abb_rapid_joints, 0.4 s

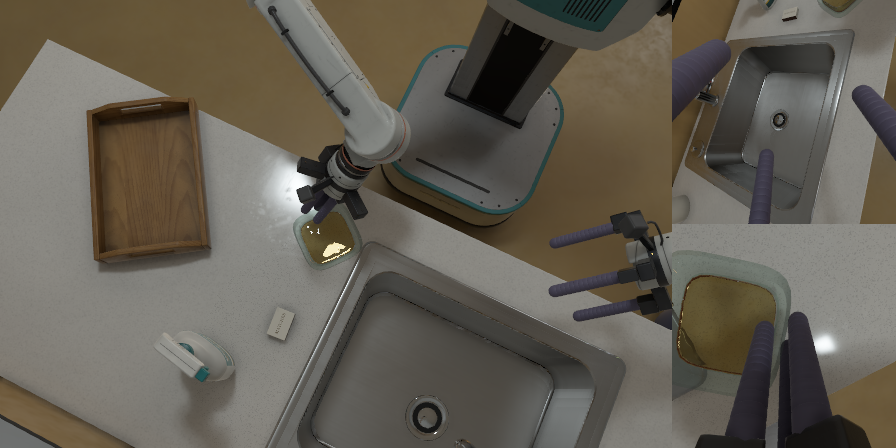R joints 110 49 62 117 36 92 27, 629 -236 61, 45 -25 -85, 24 -89 39, 17. L joints 143 70 45 121 113 37 -47, 609 172 266, 50 -67 -55, -86 -42 -28, 116. Torso joints 760. Camera 869 -84 1158, -21 -9 -97, -44 90 1
T_ROB_R: MoveAbsJ [109.7,48.6,61.9,117.5,36.1,92.1,26.5], vmax, fine, tool0;
T_ROB_R: g_MoveTo 16.8;
T_ROB_L: MoveAbsJ [143.4,69.6,44.5,120.7,112.6,36.5,-47.2], vmax, fine, tool0;
T_ROB_L: g_MoveTo 116.0;
Set_torso [759.7];

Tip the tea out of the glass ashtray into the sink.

T_ROB_R: MoveAbsJ [110.8,48.6,62.4,117.6,36.9,92.6,26.0], vmax, fine, tool0;
T_ROB_R: g_MoveTo 7.4;
